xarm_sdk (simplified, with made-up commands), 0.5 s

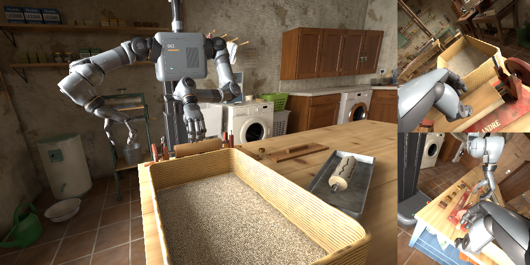R 457 -357 971, 1 -2 -100, -1 100 -2, 33, tips 17 22 123, 26 72 124, 6 72 125, -15 72 121. L 486 -98 946, 0 -2 -100, -100 0 0, 32, tips 16 -22 124, 26 -71 124, 6 -72 125, -15 -72 121. Base. Camera 1149 -296 1163, -91 31 -28, 34 94 -6
right.set_servo_cartesian([457.2, -357.1, 971.1, -179.1, 0.4, -179.7])
right.set_gripper_position(294)
right.move_thumb(17.1, 22.1, 123.4)
right.move_index(25.8, 72.0, 124.3)
right.move_middle(5.6, 71.6, 124.7)
right.move_ring(-14.8, 71.8, 121.3)
left.set_servo_cartesian([485.5, -97.6, 945.8, 179.9, -1.4, -90.2])
left.set_gripper_position(286)
left.move_thumb(16.5, -22.5, 123.6)
left.move_index(25.7, -71.1, 124.4)
left.move_middle(5.6, -71.5, 124.5)
left.move_ring(-14.8, -72.0, 121.2)
base.move(0.0, 0.0, 0.0)

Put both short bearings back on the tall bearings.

right.set_servo_cartesian([457.2, -357.0, 970.9, -179.1, 0.4, -179.7])
right.set_gripper_position(296)
right.move_thumb(17.1, 21.9, 123.4)
right.move_index(25.4, 72.1, 124.3)
right.move_middle(5.6, 72.0, 124.6)
right.move_ring(-14.9, 72.3, 120.5)
left.set_servo_cartesian([485.8, -96.5, 945.3, 180.1, -1.3, -90.1])
left.set_gripper_position(290)
left.move_thumb(16.5, -21.8, 123.7)
left.move_index(26.2, -71.4, 124.4)
left.move_middle(5.6, -71.8, 124.6)
left.move_ring(-15.3, -71.9, 121.2)
